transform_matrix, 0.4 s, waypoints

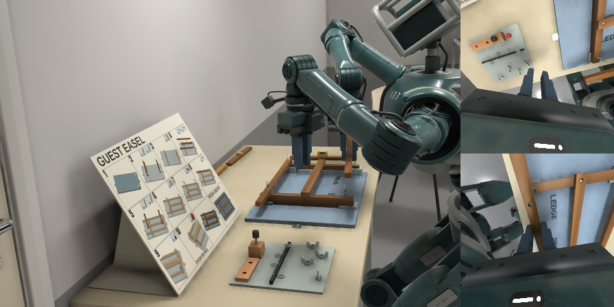R 238 69 915, 0 0 -100, 100 7 0, 17. L 320 338 976, 0 0 -100, -51 -86 0, 16. Base. Camera 111 1533 1323, 29 -92 -26, -96 -29 -6
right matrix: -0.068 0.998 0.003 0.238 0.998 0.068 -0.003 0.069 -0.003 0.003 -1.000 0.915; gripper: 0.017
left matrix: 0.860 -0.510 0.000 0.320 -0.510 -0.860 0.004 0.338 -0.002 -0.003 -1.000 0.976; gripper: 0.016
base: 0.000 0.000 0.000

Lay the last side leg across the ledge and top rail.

right matrix: -0.001 1.000 0.004 0.231 1.000 0.001 -0.003 0.084 -0.003 0.004 -1.000 0.885; gripper: 0.000
left matrix: 0.860 -0.510 0.000 0.320 -0.510 -0.860 0.003 0.338 -0.002 -0.003 -1.000 0.976
